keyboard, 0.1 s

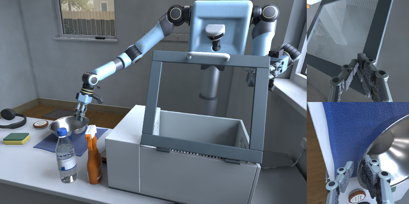R -397 482 976, -26 93 -25, -15 -30 -94, 15. L 315 128 576, -75 20 -64, 65 0 -76, 0. Camera 558, 1 36 93, 100 -2 0

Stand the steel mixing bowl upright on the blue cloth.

R> x15
